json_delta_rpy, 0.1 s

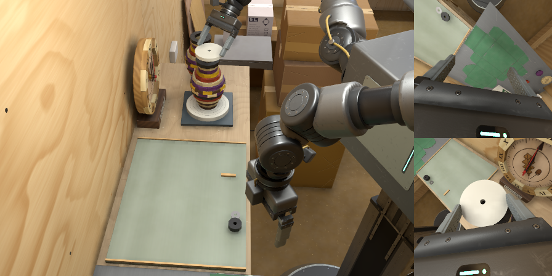R 264 -690 300, 63 32 -71, 45 -89 0, 91. L 453 60 396, 0 0 -100, 0 100 0, 110. Base. Camera 741 461 1091, -26 -66 -70, -93 37 0

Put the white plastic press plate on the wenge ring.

{"right": {"position": {"x": -1.3, "y": -7.4, "z": -4.3}, "grip": 0.73}}
